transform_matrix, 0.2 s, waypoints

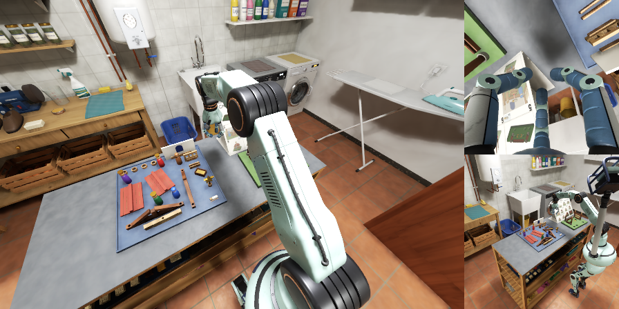R 622 -53 184, 2 -6 -100, 92 39 0, 29, tips 0 -23 147, 19 11 146, -19 12 146. Base. Camera 41 171 684, 60 -33 -73, -48 -87 0
matrix: -0.386 0.922 0.022 0.622 0.920 0.387 -0.064 -0.053 -0.067 -0.004 -0.998 0.184; gripper: 0.029; thumb: 0.000 -0.023 0.147; index: 0.019 0.011 0.146; middle: -0.019 0.012 0.146
base: 0.000 0.000 0.000

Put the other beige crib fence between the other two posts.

matrix: -0.220 0.975 0.039 0.647 0.974 0.222 -0.054 0.003 -0.061 0.026 -0.998 0.182; gripper: 0.030; thumb: 0.000 -0.023 0.146
